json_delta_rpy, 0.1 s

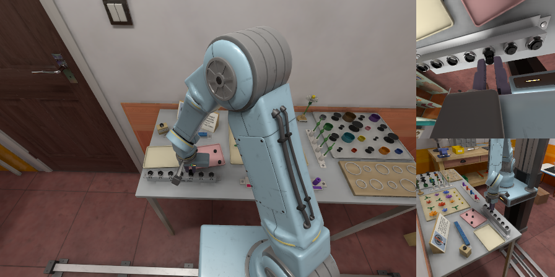R 368 268 81, 0 0 -100, -4 -100 0, 14. Base. Camera 16 186 698, 63 1 -77, 2 -100 0

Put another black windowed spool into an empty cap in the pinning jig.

{"arm": {"position": {"x": -0.4, "y": 0.1, "z": -2.0}, "grip": 0.16}}
